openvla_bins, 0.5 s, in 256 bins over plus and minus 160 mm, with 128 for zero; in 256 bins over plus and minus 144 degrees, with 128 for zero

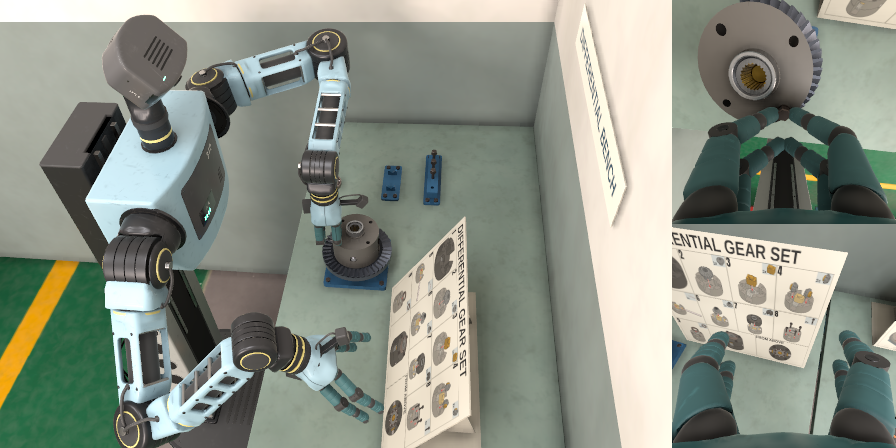R 45 255 1057, 76 36 54, 12 74 -66, 112, tips 18 -66 131, 19 65 131, -19 65 132, -19 -66 131. L -13 31 1425, 8 66 75, -1 75 -66, 8, tips 18 12 130, 19 -13 130, -19 -5 128, -19 7 128. Base. Camera 1223, -8 -66 -75

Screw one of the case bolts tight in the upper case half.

128 128 128 128 128 128 254 128 128 128 128 128 128 128 128 128 128 128 128 138 119 134 132 163 168 0 128 128 128 128 128 128 128 128 128 128 128 128 128 128 128
